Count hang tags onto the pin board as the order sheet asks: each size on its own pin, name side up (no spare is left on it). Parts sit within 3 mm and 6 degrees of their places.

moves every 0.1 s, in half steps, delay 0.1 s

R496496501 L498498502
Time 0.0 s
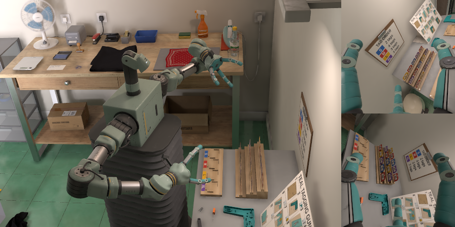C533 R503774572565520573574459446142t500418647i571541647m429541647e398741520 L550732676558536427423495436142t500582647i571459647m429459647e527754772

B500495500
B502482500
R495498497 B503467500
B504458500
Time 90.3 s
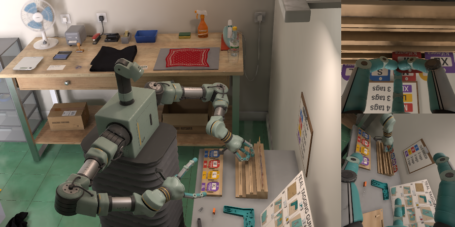C533 R497774553565520574574460446142t500418647i571541647m429541647e392741501 L571826643570570492475536590002t500509633i508495633m493496646e539777717

Lm504503498
hold
Lm504503498
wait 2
L498488502
L498480502
L498466502
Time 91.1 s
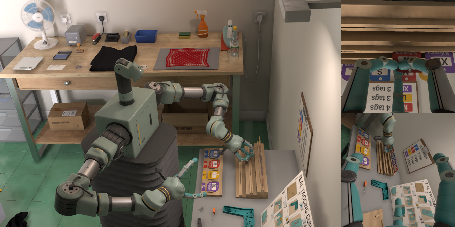C533 R497774553565520574574460446142t500418647i571541647m429541647e392741501 L571825643570570492475536590001t500509633i509495633m494497645e539776717

L496458501500500502500
L482456501500502512500
L464462501501504528500
L443474501503506546500m503502498
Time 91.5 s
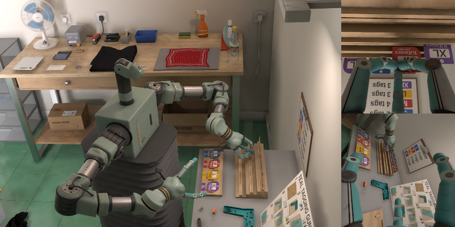C533 R497774553565520574574460446142t500418647i571541647m429541647e392741501 L571821643569572492475535590001t500509633i509496633m494497645e540773717

L427484500504508564500m504502498
L421496501504510575500
L423500500503510581500
L427504500503510583500
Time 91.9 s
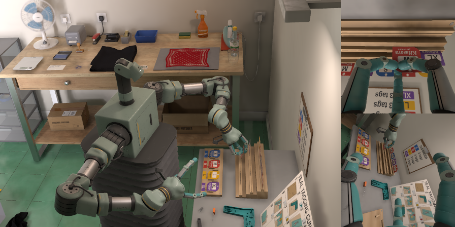C533 R497774553565520574574460446142t500418647i571541647m429541647e392741501 L561819643546588491469526592001t500509633i509496633m494497645e541766718

L431506499504510585500
L430508497502510585500
L430514497501510583500
L430518497501510583500
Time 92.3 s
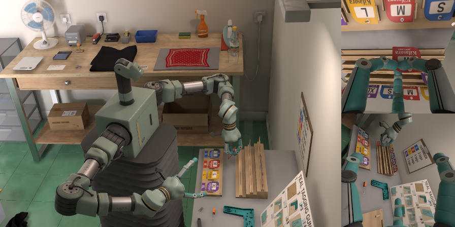C533 R497774553565520574574460446142t500418647i571541647m429541647e392741501 L549820643503600492467509594001t500509633i509496633m494497645e542763718

L431524499503512583500
L431532499503512579500
L435540498502510573500
L449546497503508558500
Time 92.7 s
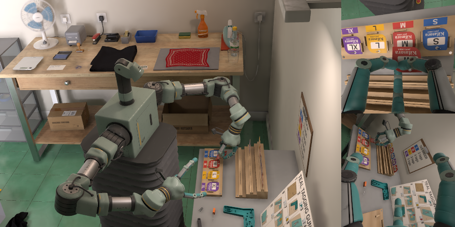C533 R497774553565520574574460446142t500418647i571541647m429541647e392741501 L537824642460592494472493596001t500509633i509496633m494497645e543766714

L465544500502504540500
L480530502500502522500
hold
hold
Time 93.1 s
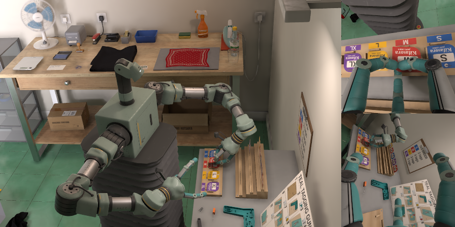C533 R497774553565520574574460446142t500418647i571541647m429541647e392741501 L530830642438578497477486596001t500509633i509496633m494497645e542773709

L496500503500500502500
hold
hold
hold
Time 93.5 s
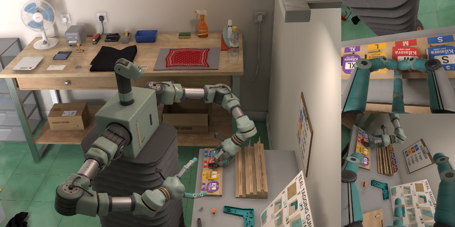C533 R497774553565520574574460446142t500418647i571541647m429541647e392741501 L529831642436577497478485596001t500509633i509496633m494497645e542774709

L500502500500502498500
L500506500
L498508500
L498510502
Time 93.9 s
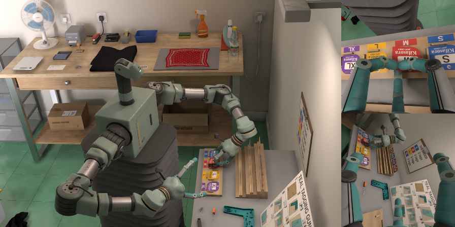C533 R497774553565520574574460446142t500418647i571541647m429541647e392741501 L529832642436577497478485597001t500509632i509496633m494497645e542774709

L498510502
L498510502
hold
hold
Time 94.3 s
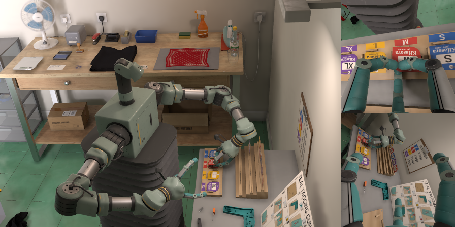C533 R497774553565520574574460446142t500418647i571541647m429541647e392741501 L529834642436577497479486597001t500509633i509496633m494497645e542775708

hold
hold
Lm498499500
hold
hold
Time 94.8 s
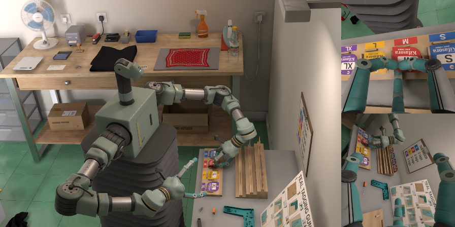C533 R497774553565520574574460446142t500418647i571541647m429541647e392741501 L529834642437577497478486597001t500509633i509496633m494497646e542776708

Lm498499500
hold
hold
hold
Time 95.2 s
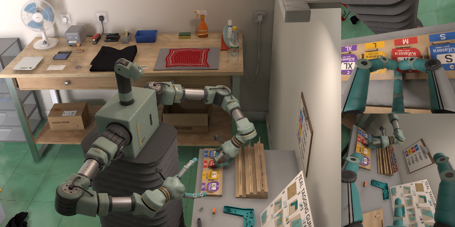C533 R497774553565520574574460446142t500418647i571541647m429541647e392741501 L529834642436577497478486597003t500509633i508495633m491495646e542776708

Lm499499501
hold
hold
hold
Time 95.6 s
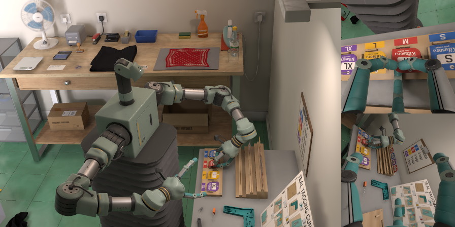C533 R497774553565520574574460446142t500418647i571541647m429541647e392741501 L529834642436577497478486597004t500509633i508495633m491494646e542776708

hold
L496498499
L493498493
L491498485
L492498481
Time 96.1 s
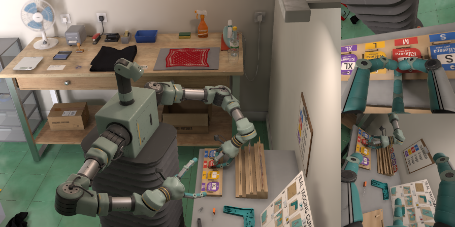C533 R497774553565520574574460446142t500418647i571541647m429541647e392741501 L529834641437577497478486597004t500509633i508495633m490494647e542776708

L498496480
L507494482m499500500
L519488492500500498500
L533480502499500492500
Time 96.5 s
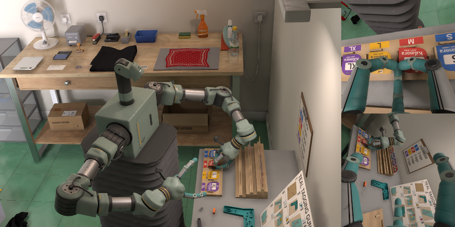C533 R497774553565520574574460446142t500418647i571541647m429541647e392741501 L528834638436577497478485597004t500509633i508495633m490494647e543776705

L548468519498496476500
L562458535498494456500e497464549
L566452549496492438500
L567450554496490427500
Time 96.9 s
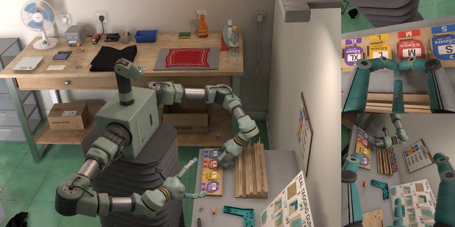C533 R497774553565520574574460446142t500418647i571541647m429541647e392741501 L535831640444583496476488596005t500509633i508495633m490494647e543772708

L563452555495490421500
L561454556495488420500
L557458554495490420500
L557460552495488418500
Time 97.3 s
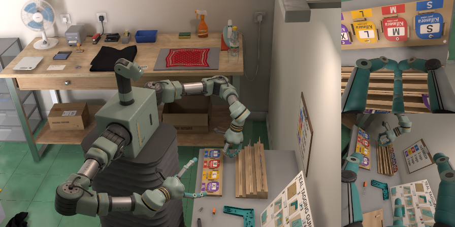C533 R497774553565520574574460446142t500418647i571541647m429541647e392741501 L548823649487599492468503595005t500509633i508495633m490494647e539764724

L556462550495490418500
L558464550495490418500
L563466545495490420500
L567470540496490423500
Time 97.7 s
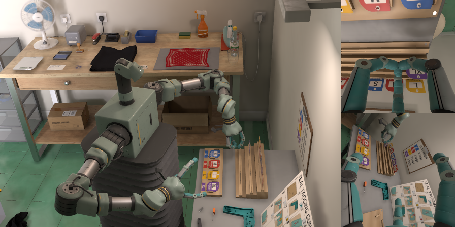C533 R497774553565520574574460446142t500418647i571541647m429541647e392741501 L557819656525596491467518593005t500509633i508495633m490494647e536763731

L570482527495490432500
L568498514497492440500
L552518504497494454500
L533536500498496468500
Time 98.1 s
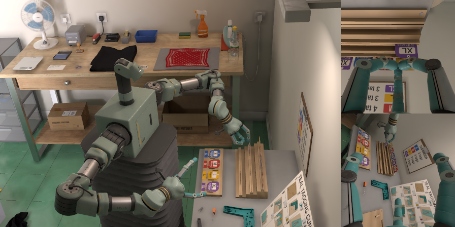C533 R497773553565520574574460446142t500418647i571541647m429541647e392741501 L569815660559580491472531591005t500509633i508495633m489494647e533767736

L516544499498498480500
L506546501
L500540502
L498534502
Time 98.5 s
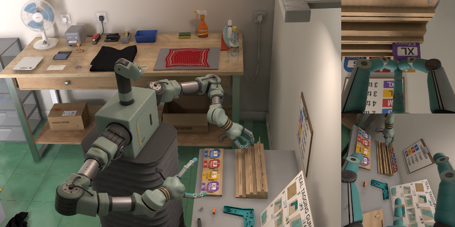C533 R497774553565520574574460446142t500418647i571541647m429541647e392741501 L574822660570571492475536590005t500509633i508495633m490494647e531775735

hold
hold
L498502500
hold
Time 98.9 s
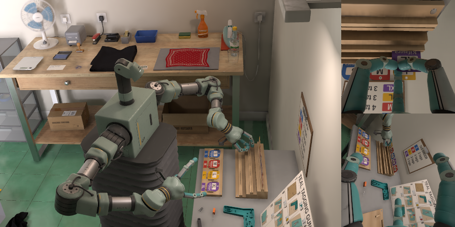C533 R497774553565520574574460446142t500418647i571541647m429541647e392741501 L573826660571570492475536590005t500509633i508495633m490494647e531776735

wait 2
Lm503501499
hold
Lm503502499
Lm503502499
Lm503502499
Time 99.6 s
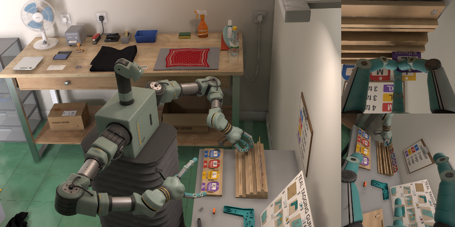C533 R497774553565520574574460446142t500418647i571541647m429541647e392741501 L573826660571570492475536590003t500509633i508495633m492495646e531776735

Lm503502499
Lm503502498
Lm504502498
hold
Lm504502498
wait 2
L498490502
L498480502
L498466502
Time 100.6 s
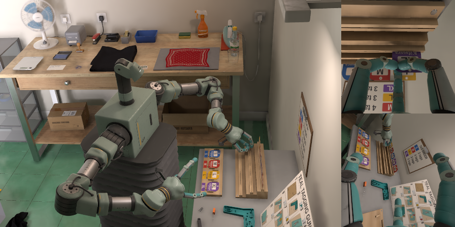C533 R497774553565520574574460446142t500418647i571541647m429541647e392741501 L573825660571570492475536590001t500509633i509496633m494496645e531776735

L498458498500500502500
L485458487500500508500
L472462469501502516500
L453472446502504530500
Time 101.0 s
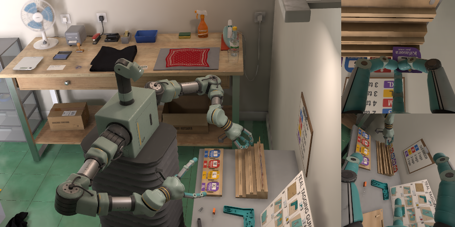C533 R497774553565520574574460446142t500418647i571541647m429541647e392741501 L573820659569572491475535590001t500509633i509496633m494496645e532774735

L439482426502506542500
L428492408503508558500
L418498398503508571500
L415502394505510579500
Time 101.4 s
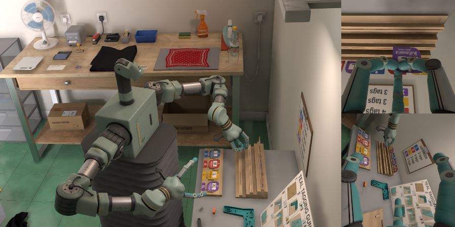C533 R497774553565520574574460446142t500418647i571541647m429541647e392741501 L563818648551586490470528591001t500509633i509496633m494496645e538769726

L413504394505512582500
L415506396504512585500
L416508398504512587500
L418512397502510587500
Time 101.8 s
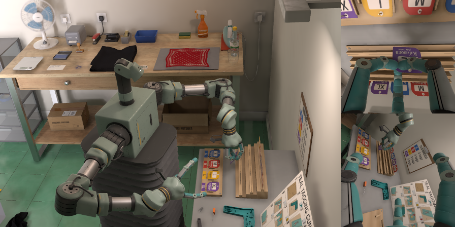C533 R497774553565520574574460446142t500418647i571541647m429541647e392741501 L549820631510599492467511594001t500509633i509496633m494496645e544765709

L415516396502510587500
L415522396501510583500e498546370
L415526396502510577500e488556370
L423532407502508565500
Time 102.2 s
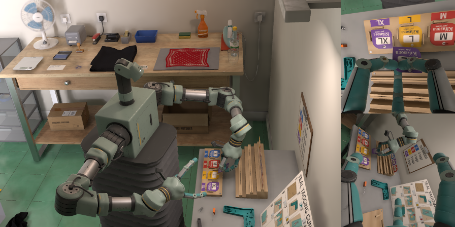C533 R497774553565520574574460446142t500418647i571541647m429541647e392741501 L536823615464593494471495595001t500509633i509496633m494496645e546768691

L435536423502506553500
L451540446501504538500
L467538466499502525500
L481526483498502513500
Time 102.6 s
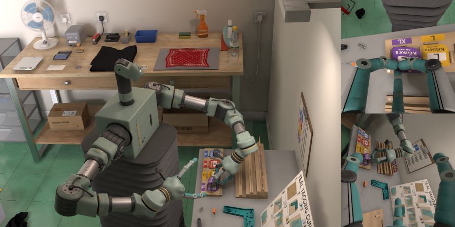C533 R497774552565520574574460446142t500418647i571541647m429541647e392741501 L525828603439580497477486596001t500509633i509496633m494496645e543776674

L491514494
hold
hold
hold
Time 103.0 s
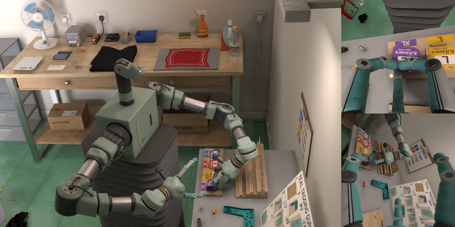C533 R497774553565520574574460446142t500418647i571541647m429541647e392741501 L524831601437577497478486597001t500509633i509496633m494496645e541780671

hold
L500502502500496502500
L500506502501494504500
L500508502
L498510502
L498510502
